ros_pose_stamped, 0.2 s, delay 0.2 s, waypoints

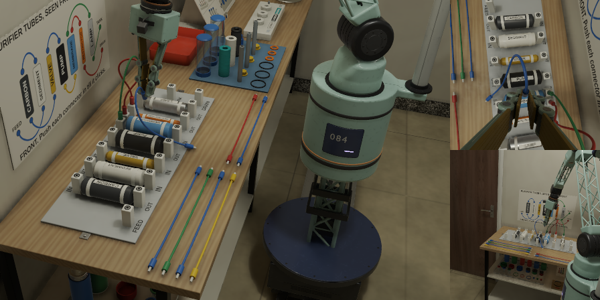R 383 -602 208, 16 -9 -98, -25 -97 4, 13. Base. Camera 1765 -29 1075, -79 -18 -59, -26 96 5
pose: {position: {x: 0.3826, y: -0.6021, z: 0.2078}, orientation: {x: 0.988, y: -0.125, z: 0.086, w: 0.033}}
gripper: {position: 0.0133}
base: {forward: 0.0000, left: 0.0000, turn_left: 0.000}

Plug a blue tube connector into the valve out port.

pose: {position: {x: 0.4339, y: -0.6433, z: 0.1788}, orientation: {x: 0.978, y: -0.134, z: 0.153, w: 0.040}}
gripper: {position: 0.0000}
